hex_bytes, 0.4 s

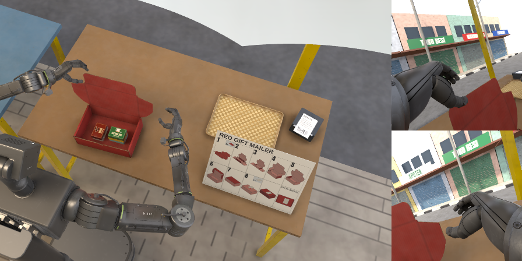R -73 1493 832, -66 31 69, 60 -33 73, 40, tips 12 13 104, 18 65 105, 3 66 105, -10 66 102, -23 67 92. L -405 1362 938, 74 66 14, -44 62 -65, 41, tips 13 -13 104, 18 -66 105, 3 -66 105, -11 -67 102, -23 -69 92. Base. Camera 2533, 4 89 45, 100 -4 0

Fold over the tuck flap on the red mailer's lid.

76681887C8749B588B7FE8008008008008008008008008008008008008008008007FD7899057638F55187E6800800800800800800800800800800800800800800800800800800
